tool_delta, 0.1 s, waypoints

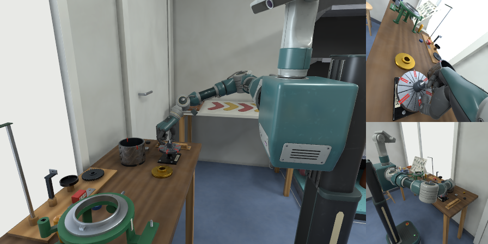R -82 405 950, -8 99 -7, -73 -11 -67, 10, tips 17 27 107, 18 62 108, 7 43 74, -10 41 64, -22 40 58. Base. Camera 469, 0 29 96, 100 0 0

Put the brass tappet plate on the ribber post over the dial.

R500507447511500500495t500505500i500499500m499500500r500499502l500500501 B499500500
